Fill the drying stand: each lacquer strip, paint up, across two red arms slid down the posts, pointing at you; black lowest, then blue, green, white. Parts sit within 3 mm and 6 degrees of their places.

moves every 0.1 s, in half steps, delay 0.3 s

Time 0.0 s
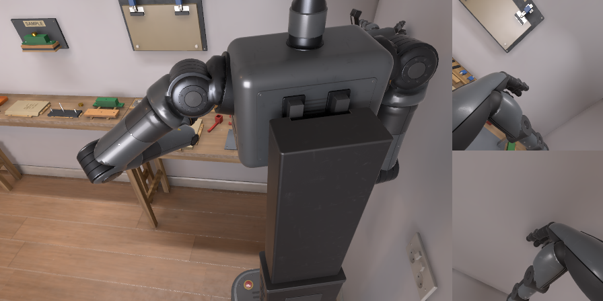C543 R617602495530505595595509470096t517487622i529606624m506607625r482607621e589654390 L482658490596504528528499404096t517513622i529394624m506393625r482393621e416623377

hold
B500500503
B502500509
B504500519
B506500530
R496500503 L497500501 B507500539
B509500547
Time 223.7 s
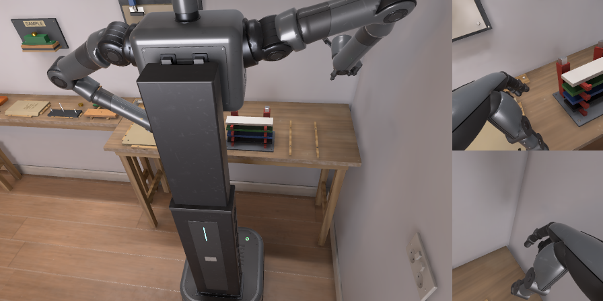C543 R610668537487594532592499540046t517503624i527589625m506544575r487540567e594565443 L452706514538592505482513402096t517513622i529397624m506393625r482393621e352620485

hold
hold
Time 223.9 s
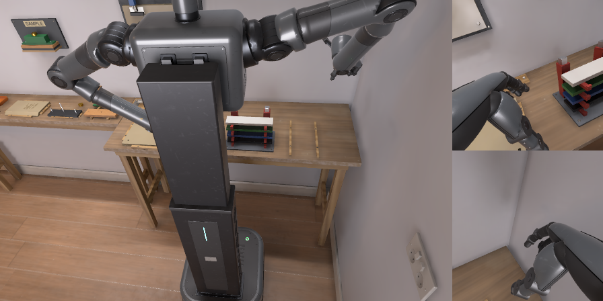C543 R610668537487594532592499540046t517503624i527589625m506544575r487540567e594565443 L452706514538592505482513402096t517513622i529397624m506393625r482393621e352620485

done
